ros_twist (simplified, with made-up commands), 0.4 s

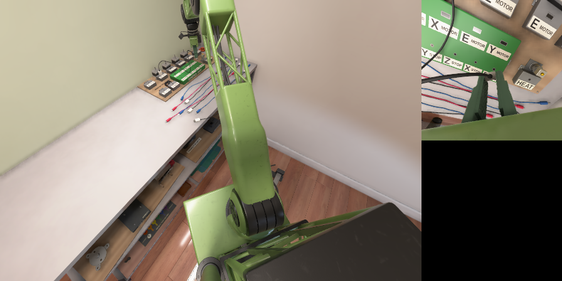R 1040 -94 91, -1 -6 -100, 96 -26 0, 17. Base. Head -20 55. Camera 8 170 632, 53 -19 -82, -34 -94 0

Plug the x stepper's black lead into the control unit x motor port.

twist: {linear: {x: -0.024, y: 0.122, z: -0.005}, angular: {x: 0.43, y: -0.18, z: -0.54}}
gripper: {position: 0.000}
cmd_vel: {linear: {x: 0.000, y: 0.000}, angular: {z: 0.000}}
head: {pan: 0.00, tilt: 0.00}
